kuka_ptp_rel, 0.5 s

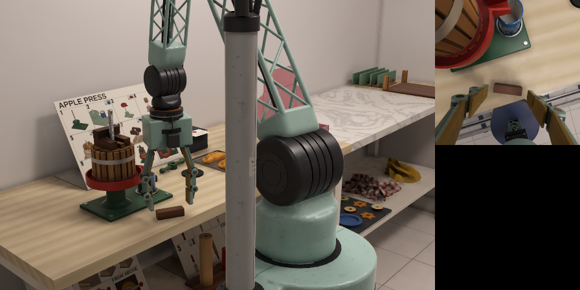R joints 4 28 141 -1 11 18, 506 -38 57, 0 0 -100, -36 -93 0, 100. Torso joints 64. Base. Camera -640 832 683, 70 -64 -31, -68 -73 -1

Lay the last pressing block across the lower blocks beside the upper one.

PTP_REL {A1 0.36, A2 2.95, A3 0.60, A4 2.71, A5 -3.62, A6 -3.04}
GRIP(60.2)
